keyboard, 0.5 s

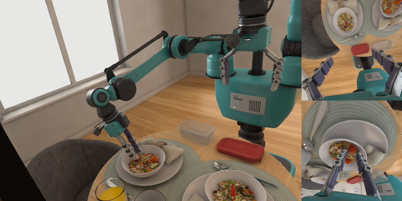R -130 504 662, 36 93 -4, 21 -4 98, 31. L 245 246 560, 0 100 0, -75 0 66, 116. Camera 1328, -6 41 91, 99 14 0

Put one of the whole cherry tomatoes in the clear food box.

R> d2 f7 x4
